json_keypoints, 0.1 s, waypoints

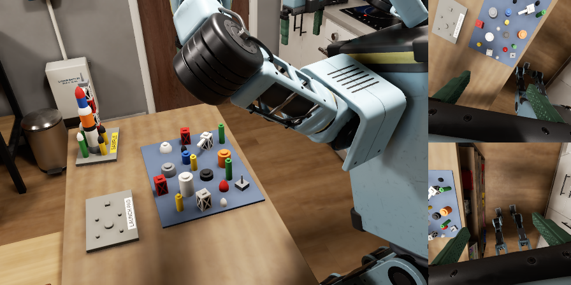R 431 2 344, 0 0 -100, 0 -100 0, 110. L 309 387 399, 0 0 -100, -1 -100 0, 99. Base. Camera -395 772 768, 71 -39 -58, -52 -85 -6
{"right": {"points": [430.9, 1.6, 464.2, 431.0, 66.8, 344.3, 431.1, -63.2, 344.1]}, "left": {"points": [309.0, 387.2, 519.5, 308.7, 327.9, 399.5, 309.6, 446.7, 399.5]}, "base": [0.0, 0.0, 0.000]}

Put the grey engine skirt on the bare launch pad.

{"right": {"points": [431.7, 2.3, 463.5, 431.7, 67.3, 343.6, 431.6, -62.7, 343.5]}, "left": {"points": [373.5, 415.3, 399.0, 369.0, 375.8, 278.6, 378.2, 456.9, 279.3]}, "base": [0.0, 0.1, 0.000]}
